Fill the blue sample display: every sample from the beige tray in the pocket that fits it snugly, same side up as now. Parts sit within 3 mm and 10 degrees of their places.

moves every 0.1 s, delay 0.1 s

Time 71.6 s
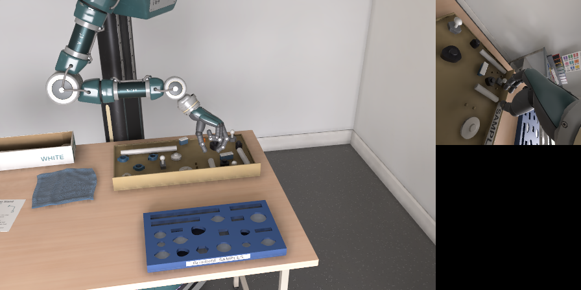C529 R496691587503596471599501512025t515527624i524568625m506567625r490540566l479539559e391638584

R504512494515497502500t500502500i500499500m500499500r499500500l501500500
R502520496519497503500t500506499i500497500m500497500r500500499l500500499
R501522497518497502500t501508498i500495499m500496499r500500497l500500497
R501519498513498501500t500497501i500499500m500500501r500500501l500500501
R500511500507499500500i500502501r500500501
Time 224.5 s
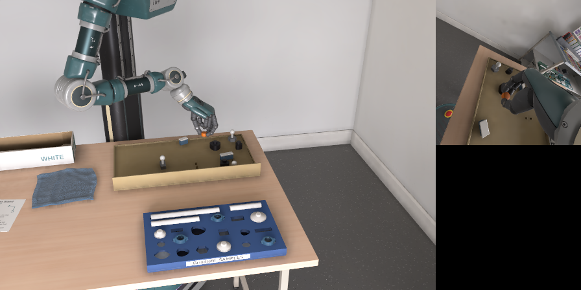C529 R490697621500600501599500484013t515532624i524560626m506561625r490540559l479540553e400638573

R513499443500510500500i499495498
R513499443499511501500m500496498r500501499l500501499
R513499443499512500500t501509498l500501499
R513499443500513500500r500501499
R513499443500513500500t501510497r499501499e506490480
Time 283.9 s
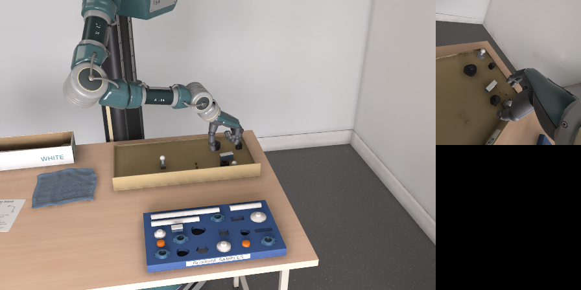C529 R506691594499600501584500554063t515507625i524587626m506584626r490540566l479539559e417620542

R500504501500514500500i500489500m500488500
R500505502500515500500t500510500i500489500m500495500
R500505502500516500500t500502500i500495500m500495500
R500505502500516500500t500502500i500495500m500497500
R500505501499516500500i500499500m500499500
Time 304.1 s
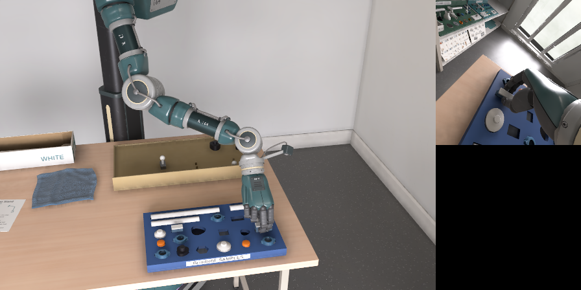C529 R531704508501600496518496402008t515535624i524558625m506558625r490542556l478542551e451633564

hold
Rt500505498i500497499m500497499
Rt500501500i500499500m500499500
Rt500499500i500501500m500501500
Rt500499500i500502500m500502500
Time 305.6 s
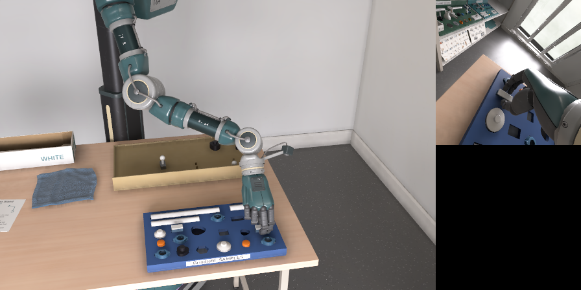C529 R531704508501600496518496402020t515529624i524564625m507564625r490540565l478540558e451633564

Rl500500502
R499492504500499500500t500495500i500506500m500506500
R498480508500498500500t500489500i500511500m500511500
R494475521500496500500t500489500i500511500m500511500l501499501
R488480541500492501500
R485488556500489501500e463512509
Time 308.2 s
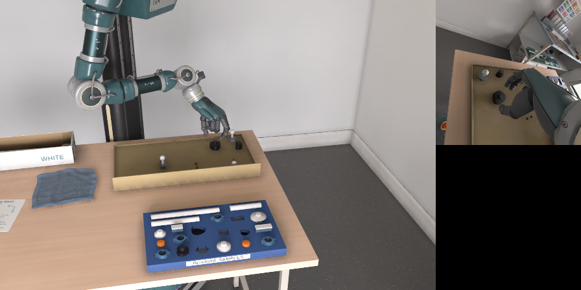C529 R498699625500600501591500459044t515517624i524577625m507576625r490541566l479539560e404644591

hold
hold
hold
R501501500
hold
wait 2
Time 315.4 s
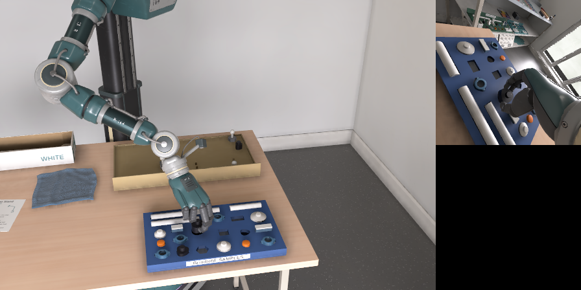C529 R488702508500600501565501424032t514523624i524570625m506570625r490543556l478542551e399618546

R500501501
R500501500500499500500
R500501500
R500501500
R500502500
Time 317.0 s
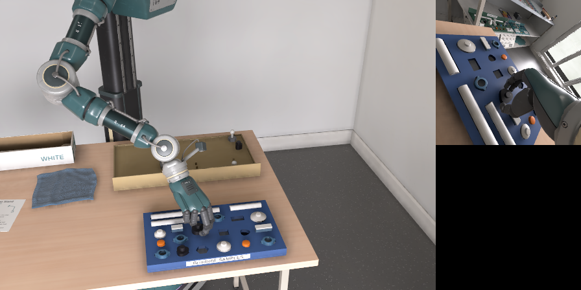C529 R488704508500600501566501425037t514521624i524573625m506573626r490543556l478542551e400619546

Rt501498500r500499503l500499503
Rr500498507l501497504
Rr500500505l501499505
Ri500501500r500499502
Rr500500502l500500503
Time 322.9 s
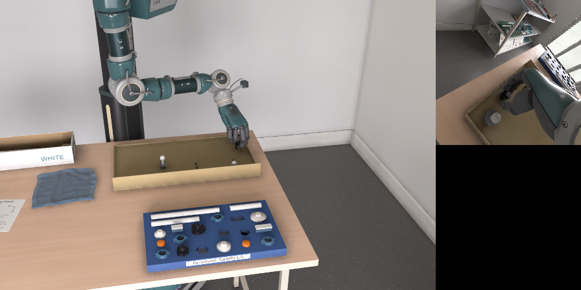C529 R519707625501600501555500416020t515529625i524564626m506563626r490540566l478539559e430649608

Ri500499499m500498499
Rt500506498i499498499m500498498r500500499
Rt501512497i499497499m500496498r500500497l501500498
Rt501513496i499495499m500495498
Rm500494498r500500497l501501497
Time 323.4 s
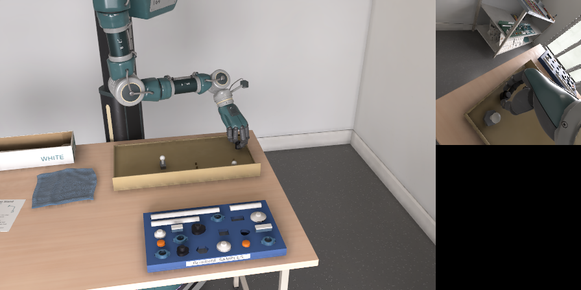C529 R519707625501600501555500416018t515530624i524564625m506563626r490540564l479539557e430649608

R500493500i499493498m500493497r500500497
R500481499l500500498
R499473488r500500497l500500498
R499472471500499500500e495500477
R499478455r500501497l500501498
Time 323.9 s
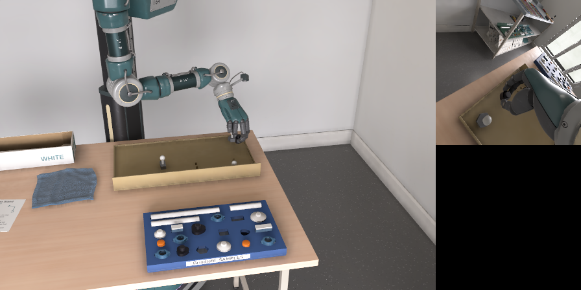C529 R519697619501600501555500417017t515530624i524563625m506562625r490540560l479540554e428649603

R500488445500499500500
R500496442500498500500i499494498r500501498l500501498
R500499442500498500500e491493462
R499499442500498500500e492491462
R499499442499498500500r499501499l500501499e492490464
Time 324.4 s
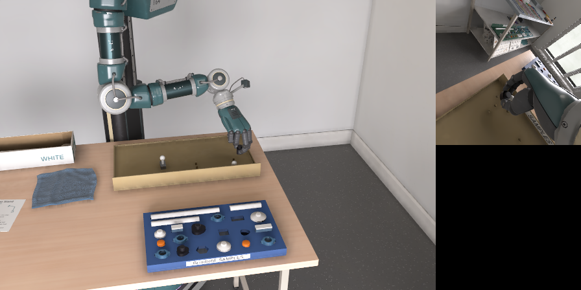C529 R519695588501600501558501418017t515530624i524563625m506562625r490541557l478541552e424646584

R499499443499498500500e493489466
R500499443500498500500e494487467
R499499442500498500500i499495499r500501499e494486468
R499499442500498500500e495485470
R499499442500498500500e497485471
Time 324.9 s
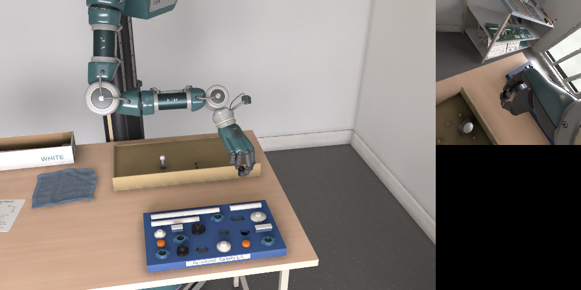C529 R519695556500600501561501421017t515530624i524563625m506562625r490542556l478542551e421639566

R500498442e499484473
R499498443499498499500e500484475
R499499443e502484476
R499500444500498500500
R500500445
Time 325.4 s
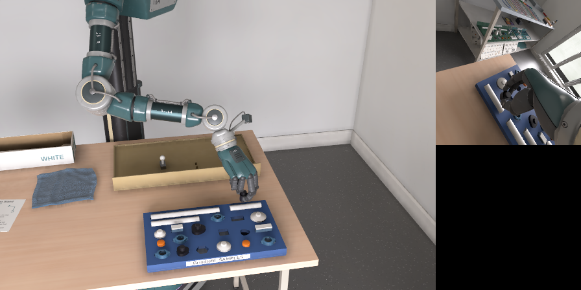C529 R519695524500600501564501423017t515530624i524563625m506562625r490543556l478542551e422630553

R499504452
R499510462499499499500
R499514476
R499516489
R500513498
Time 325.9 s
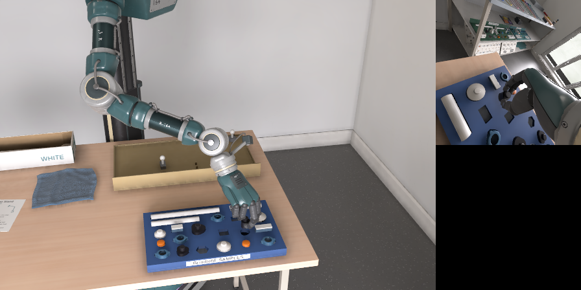C529 R519701506500600501565501424017t515530624i524563625m506562625r490543556l478542551e427627549

hold
hold
R499499502
hold
hold
hold
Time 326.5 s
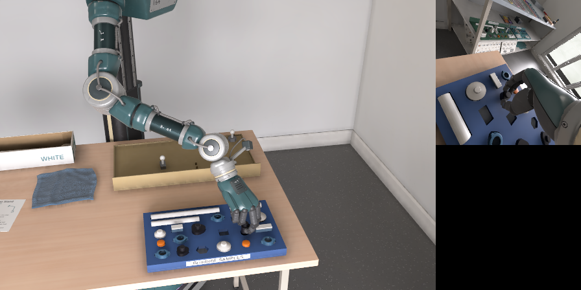C529 R519703506500600501565500424017t515530624i524563625m506562625r490543556l478542551e428628550

hold
hold
R500498502
hold
R499499501
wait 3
R499500501500495500500
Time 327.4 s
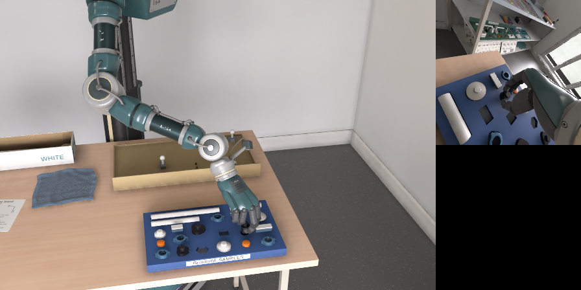C529 R519702506500600501565500424017t515530624i524563625m506562625r490543556l478542551e428628550

R499500500500490499500
R499500500500492499500
R500500501
R500500501
R500500500t499511497i500494498m500494498r500501500
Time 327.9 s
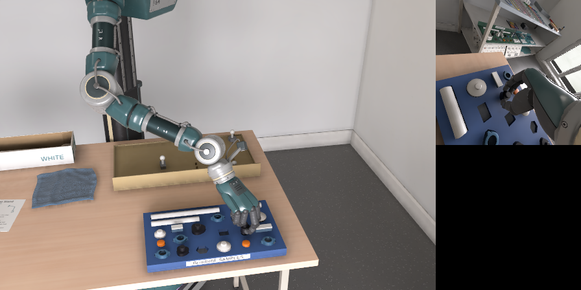C529 R519703506501600501572500431017t515530624i524563625m506562625r490543556l478542551e427626548

R500501500
R500501500
R500501501
R500501501
R499502502
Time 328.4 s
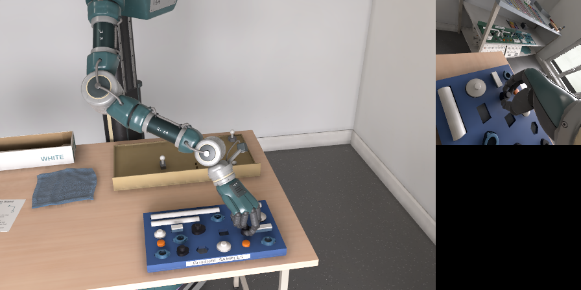C529 R519704506501600501572500431017t514530624i525562625m507563626r490543556l478542551e427627548

Rt501511498
hold
R500499501
Rt502512497m499494498
hold
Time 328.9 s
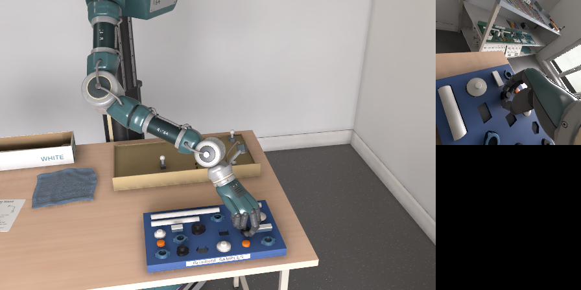C529 R519705506501600501572500431017t514530625i524562625m507562626r490543556l478542551e427627549

Rt501509497i499496499m500495498
Rt500503499i500499499m500499499
Rt499499500i500501500m501501500
Rt500499500i500501500m500502500
Rt500498500i500502500m500502500
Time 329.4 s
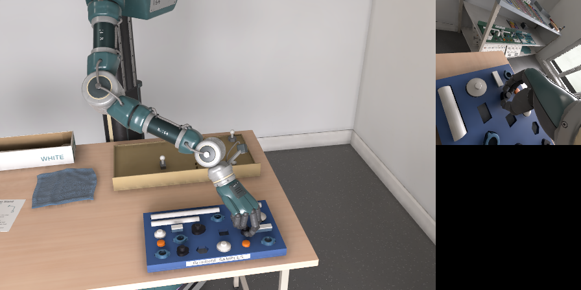C529 R519705506501600501572500431020t514528625i525563625m507564626r490543556l478542551e427627549

Rt500498500i500502500m500502500
Rt500496500i500504500m500504500
Rt500497500r500498503l501498502
Rt500499500i499502500r500499503l500499503
Rt501501500r500498506l501498505
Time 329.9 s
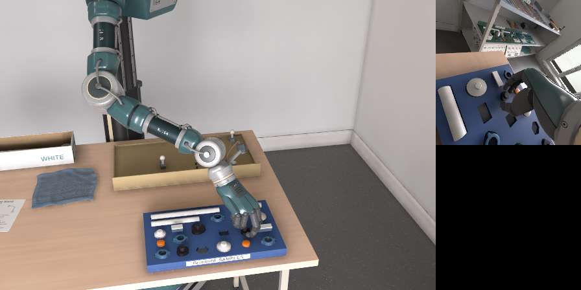C529 R519705506501600501572500431028t514524625i525568625m506568626r490542557l478541552e427627549

Rr500500504l500499503
Rr500499503
Rr500500502l500500502
Rr500500502
Rr500500502
R500497502r500500502l500500502
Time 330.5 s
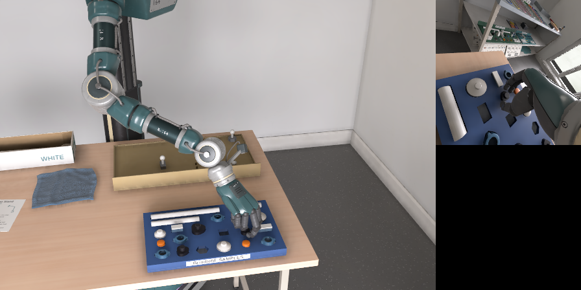C529 R519705506501600501572500431027t515525625i524568625m506568626r490541564l478540558e427627549

R500487503
R499475507500499500500r500499501
R498469522500497500500r500499501l501499501
R498471538500496500500
R498481551500496500500e483501503
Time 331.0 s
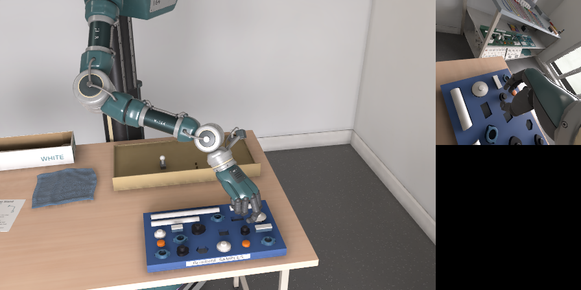C529 R519693514501600501574500433027t515526625i524568625m506568626r490540566l479539560e420625547

R499491557500495500500
R499498560500494501500
R498500561500494501500
R498501561501494500500
R498500560501493500500
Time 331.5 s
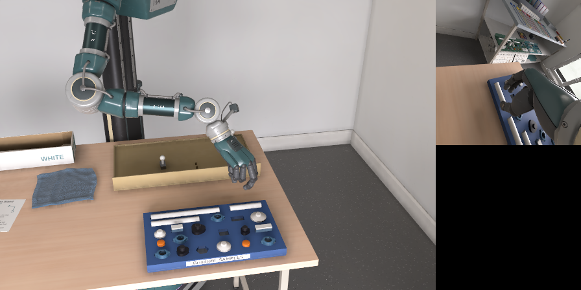C529 R517691545501600501581500441027t515525625i524568625m506568626r490540566l479539560e414630554

R498500560500493500500
R498500560500493500500e499511516
R498501560500492501500
R498500559500492501500
R498501560500493500500
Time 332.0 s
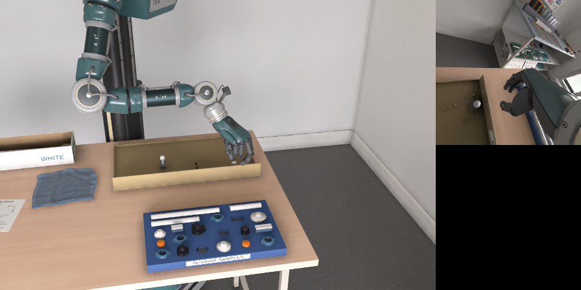C529 R516691574500600501587500452027t515525625i524568625m506568626r490540566l479539560e414635562

R498500560500493500500
R497500561500493500500e505512524
R498500560500493500500e507511525
R498501560500494500500e507511528
R498500559500494500500e508511530
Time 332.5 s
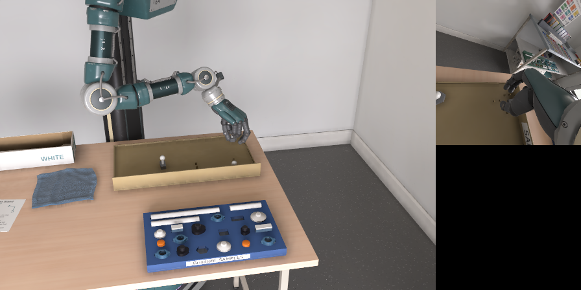C529 R515691609501600501593500464027t515525625i524568625m506568626r490540566l479539560e417644579

R498501557500495500500e508510530
R498502554500496500500e508508530
R498504547500497500500
R498505538500497500500
R498509525
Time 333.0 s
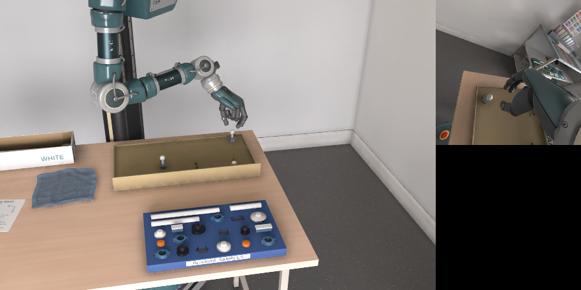C529 R513692635500600501596500471027t515525625i524568625m506568626r490540566l479539560e421648594

R500511514500499500500
R500507507
hold
hold
hold
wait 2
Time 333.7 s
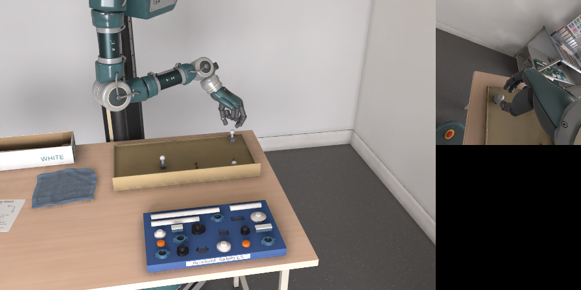C529 R513695639500600501596500472027t515525625i524568625m506568626r490540566l479539560e421648597

R500501500
hold
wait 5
R501506501t500502499m500499499
R501512501500501500500t500507499i500498500m500497499r500500499l500500499
R500515501t500502500i500499500m500497500r500501500l500501500
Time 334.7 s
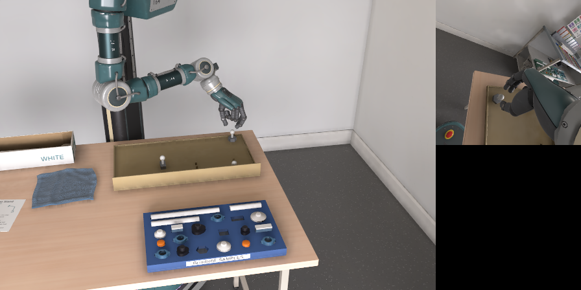C529 R513697639500600501596500472026t515527624i524568625m506568625r490540566l479539560e421648597

R499514502t500501500m500499500l500501500
R500510501t500505499i500497499m500497499r500500499l500500499
R500505501t500499500i500499500m499500500r500499500l500499500
R500502501m500500501
Rm500501501r500500501l500500501
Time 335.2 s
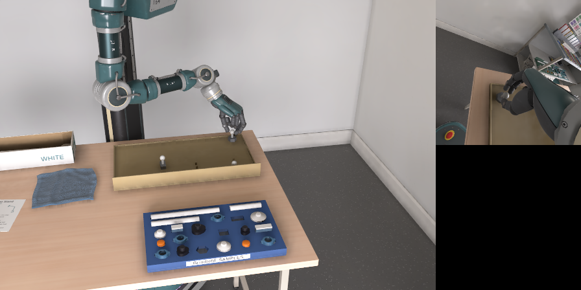C529 R513702639500600501596500471019t515531624i524565625m506565625r490540565l479539559e421648597

hold
hold
Rt500504500i500496500m500495499
Rm500495500
Rt500504500i500496500m500495500
Rt500504500i500496500m500495500
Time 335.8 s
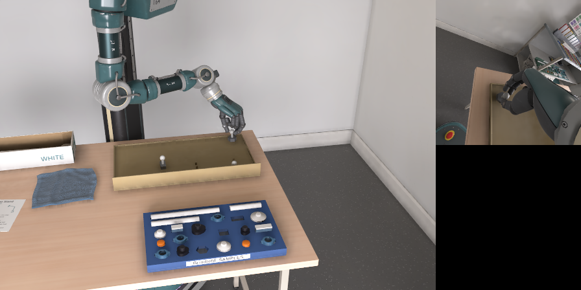C529 R513702639500600501596500471014t515532624i524562625m506561625r490540566l478539560e421648598

Ri500496500m500495500
Rt500499500i500496500m500500499
Ri500495500m500501499
Ri500495500
Rt500505499i500500499m500497500
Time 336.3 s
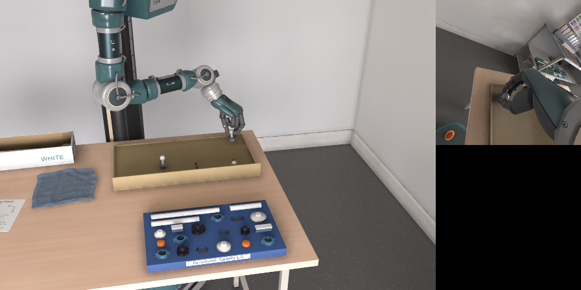C529 R513702639501600501596500471012t515531624i524557626m506560625r490540566l478539560e421648598

Rt501510498i499499499m500495499r500500497l501500498
R500493500500501500500t501508498i499500499m500496499l501500497
R500480498i499498499r500500497e501500497
R498472487500503500500t500507498i499497499m500496498r500500497l500500497e498499490
R495471468500505500500i499496499m500495498r500500497e492496481
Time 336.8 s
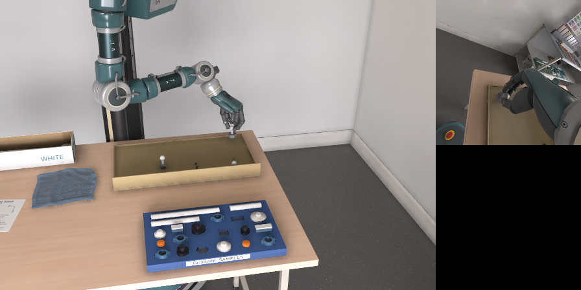C529 R513695636501600501595500469010t515533624i524558625m506559625r490540563l479539557e420648596

R492478452500507501500t500508498r500500497l501500498e486494473
R491489444500508501500t500507498r500500497l501501498e483492469
R491497441500509500500l501501498e482490469
R491500441499510500500r500501498l500501498e482489471
R491500441499510500500e483488473
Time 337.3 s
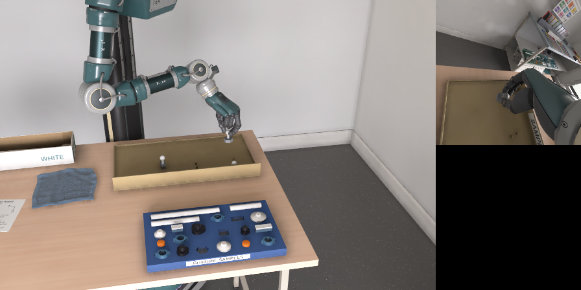C529 R509689606500600501589500454010t515533624i523557625m507559625r491540559l479540553e412643580

R491499441500511500500e484487474
R491499441500512500500i500497499r499501499l500501499e485486475
R491500441499512500500e487486477
R491500441499513500500
R490499441500513500500r500501499
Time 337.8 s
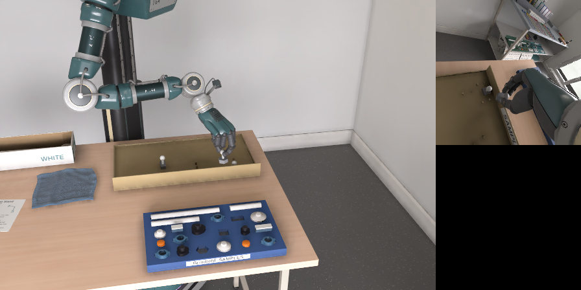C529 R504689574500600501577500436010t515533624i524557625m507559625r490541557l479541552e404636567

R490499441500513500500
R490499441499513500500
R491499441499512500500e496486481
R491499441500512501500e499486480
R491499440500512500500e500488483
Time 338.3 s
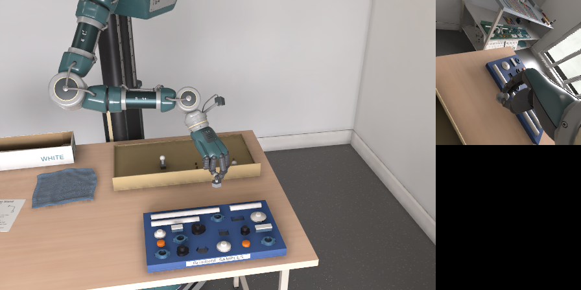C529 R499689541500600501560501420010t515533624i524557625m507559625r490542557l479541552e402629558

R491498441499511500500e501489485
R490498442499511500500
R490498441499510500500
R490500442500509500500
R491501444500508500500t500509498m499495498r500501499l500500499
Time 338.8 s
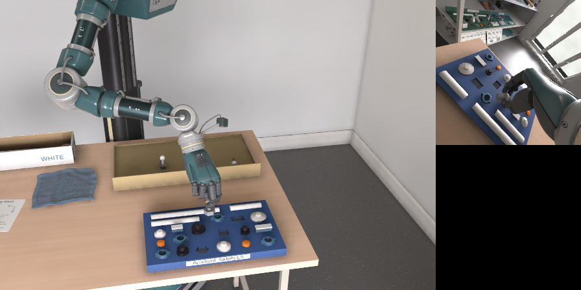C529 R495689508500600501543501410010t515533624i524557625m507559625r490542557l479541552e404624550

R492505451499507500500t501510497m499494497
R494509460499505500500t501511497i499496498m499493497
R496514475499504500500
R498516489t500510497
R499513499
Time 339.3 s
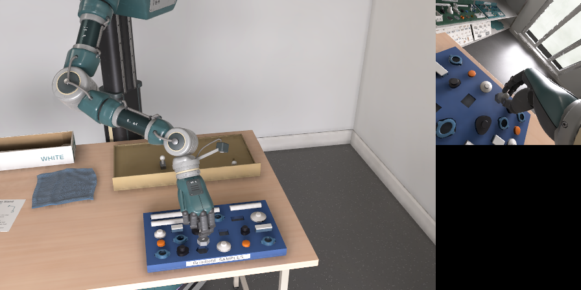C529 R492696490500600501535501406009t516534624i524557625m506558625r490543556l478541551e411624548

R499506502t500508498m500495498
Rt500507498i499498500
R500499501
hold
hold
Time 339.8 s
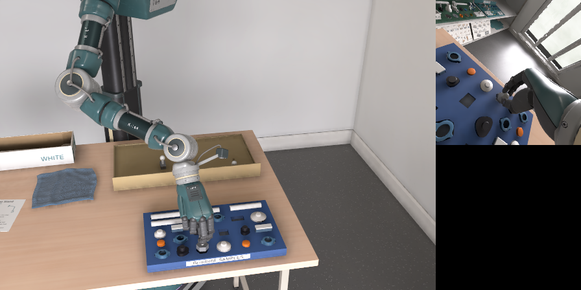C529 R492697490500600501535501406009t516533624i523558625m506558625r490543556l478541551e412625549

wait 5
R499498502
Rt499507498
hold
hold
R500499500502494500500
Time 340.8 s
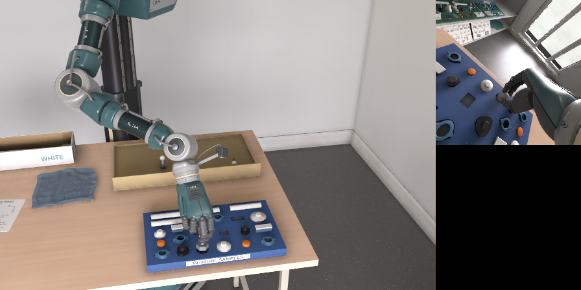C529 R492697490500600501535501406009t515533624i523558625m506558625r490543556l478541551e411625549

R500499499504489500500
R500499499503492500500
hold
R500500502
R499500501
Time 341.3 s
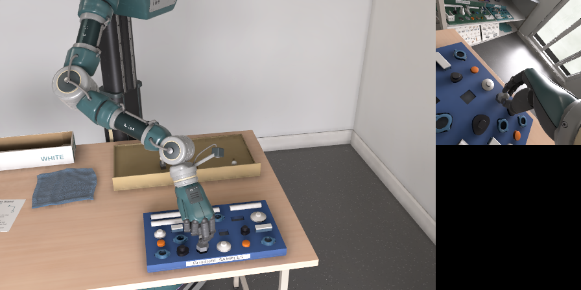C529 R492697489500600505545504411009t515533624i523558625m506558625r490543556l478541551e411623546

R499501500
R499502500
R500503501
R500504502
R500503502
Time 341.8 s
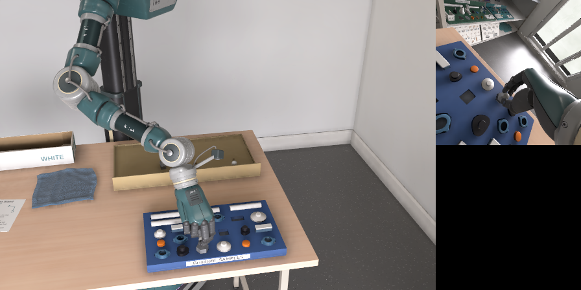C529 R492699489500600505545504411009t515533624i523558625m506558625r490543556l478541551e411623547

R499502502
hold
hold
R500499501
hold
